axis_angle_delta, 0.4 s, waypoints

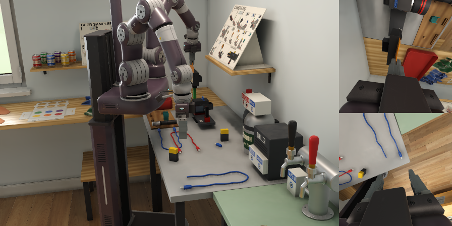R 292 -367 228, 0 1 -100, 12 -99 -1, 71. L 202 547 317, -8 20 -98, -94 -34 0, 2. Base. Camera 526 -1746 766, -19 93 -31, 98 19 -4

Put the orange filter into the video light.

right position: 0.0 0.0 0.0
left position: 0.0 -0.1 -3.5; rotation: 0.77 -0.64 -0.02 0.2; gripper: 0.3
base: 0.1 0.0 -0.1
